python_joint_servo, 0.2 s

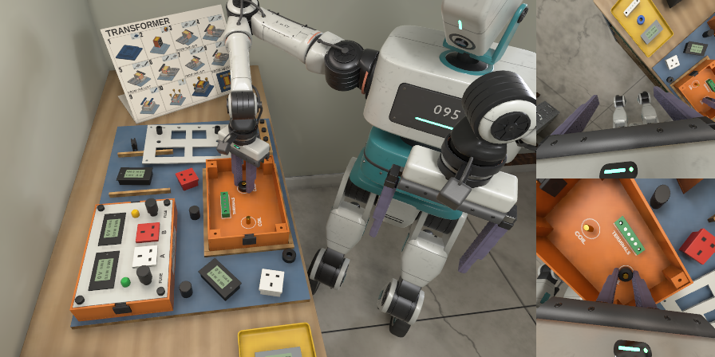R joints 62 106 -78 137 -96 74 43, 248 -404 35, 0 0 -100, -18 -98 0, 32. L joints 120 13 -92 80 -62 100 -111, 440 22 293, 0 0 -100, 0 -100 0, 128. Torso joints 318. Base. Camera 846 -59 771, -63 -29 -72, -45 89 4
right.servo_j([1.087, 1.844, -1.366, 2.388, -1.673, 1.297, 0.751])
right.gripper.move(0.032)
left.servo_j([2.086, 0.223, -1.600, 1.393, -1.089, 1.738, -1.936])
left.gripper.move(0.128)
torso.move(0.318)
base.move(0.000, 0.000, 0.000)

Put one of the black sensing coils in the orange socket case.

right.servo_j([1.086, 1.843, -1.368, 2.387, -1.676, 1.294, 0.753])
right.gripper.move(0.043)
left.servo_j([2.086, 0.222, -1.600, 1.392, -1.089, 1.738, -1.937])
